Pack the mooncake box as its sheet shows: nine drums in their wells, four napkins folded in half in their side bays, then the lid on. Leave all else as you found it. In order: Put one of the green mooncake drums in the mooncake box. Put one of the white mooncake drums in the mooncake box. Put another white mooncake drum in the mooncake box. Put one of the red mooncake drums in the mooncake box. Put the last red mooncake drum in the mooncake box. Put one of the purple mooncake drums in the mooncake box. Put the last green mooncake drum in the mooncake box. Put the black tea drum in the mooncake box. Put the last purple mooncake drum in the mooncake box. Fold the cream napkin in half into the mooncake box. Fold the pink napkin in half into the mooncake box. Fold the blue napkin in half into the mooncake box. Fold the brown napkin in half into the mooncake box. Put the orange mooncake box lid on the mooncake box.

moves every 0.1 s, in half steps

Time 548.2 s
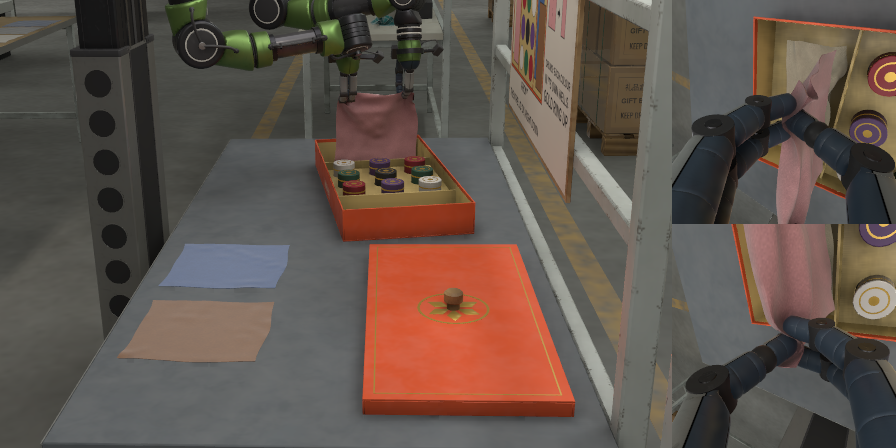C520 R506614798495590544509544411000t500501642i512508647m488513643e427571735 L543614807495590544510544411000t500509645i512500646m488500646e462564827

hold
hold
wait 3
R497500500 L498500499
R499502502 L498502499
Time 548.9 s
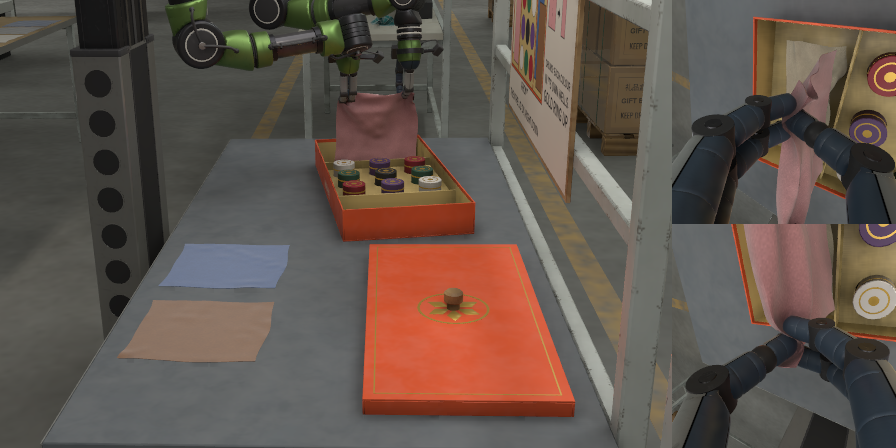C520 R506614798495590544509544411000t500501642i512508647m488513643e427571735 L543614807495590544510544411000t500509645i512500646m488500646e462564827

R499506502 L498506496
R499510502 L499508494
R498512503 L498512493
R498516503 L499514492
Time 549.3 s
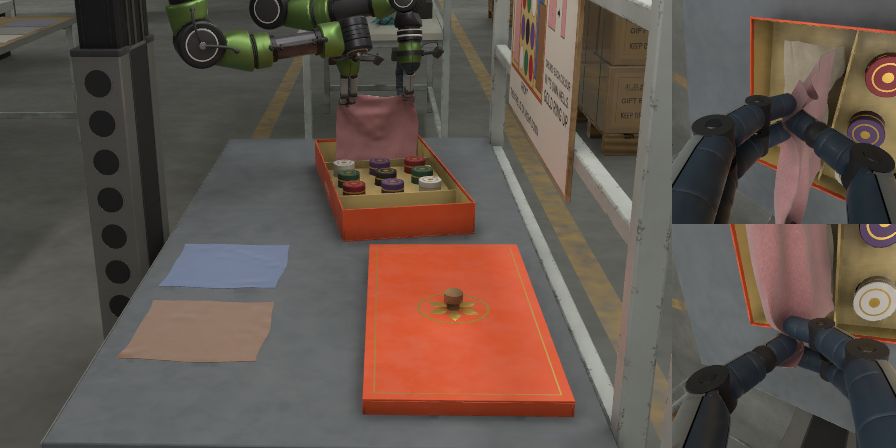C520 R506616798495590544509544411000t500501642i512508647m488513643e427571735 L543616806495590544510544411000t500509645i512500646m488500646e462564827

R496516505 L499516492
R498518506 L500516493
R497518508 L500518497
R497516508 L497516500
